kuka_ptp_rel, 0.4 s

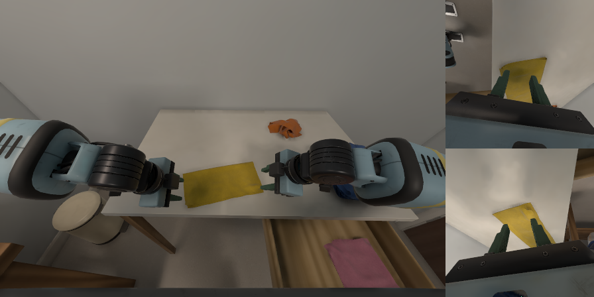R joints 101 53 -81 131 61 -68 -5, 460 -135 889, 37 35 -86, -93 16 -34, 45. L joints 133 46 -115 135 66 -60 4, 424 133 889, 32 -23 -92, 94 0 33, 43. Torso joints 388. Base. Head 0 46. Camera 201 0 1292, 70 0 -72, 0 -100 0

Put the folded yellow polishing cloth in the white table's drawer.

R: PTP_REL {A1 1.49, A2 -0.69, A3 1.22, A4 -0.01, A5 2.62, A6 -2.74, A7 2.07}
L: PTP_REL {A1 1.73, A2 1.26, A3 0.82, A4 -1.72, A5 6.79, A6 0.67, A7 -7.69}
L: GRIP(45.6)
